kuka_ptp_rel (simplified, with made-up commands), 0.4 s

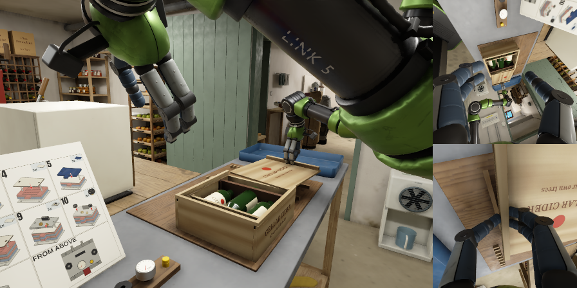R joints 58 1 101 -25 -91 -115, 273 -568 113, 13 17 -98, 57 79 21, 8, tips 0 -14 145, 12 12 147, -12 11 146. L joints 8 24 101 60 -85 161, 615 115 371, -3 -60 -80, 76 -53 38, 70, tips 0 44 145, 12 -43 147, -12 -43 147. Torso joints 805. Base. Camera 509 452 408, 7 -97 -23, -100 -7 2

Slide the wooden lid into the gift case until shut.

R: PTP_REL {A1 -1.92, A2 -0.25, A3 0.16, A4 -0.28, A5 -0.22, A6 0.56}
R: GRIP(0.0)
L: PTP_REL {A1 0.00, A2 0.03, A3 -0.06, A4 0.00, A5 0.01, A6 -0.02}
L: GRIP(70.2)
